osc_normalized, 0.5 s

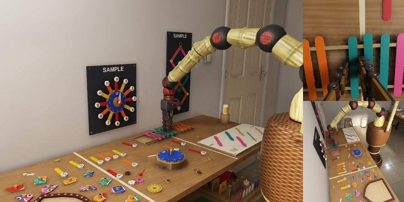R 780 83 35, 0 0 -100, -10 100 0, 22. Base. Camera -344 1097 527, 77 -60 -21, -62 -79 1

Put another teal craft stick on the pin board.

[-0.002, 0.000, -0.013, 0.000, 0.000, 0.000, 0.75, 0.000, 0.000, 0.000]
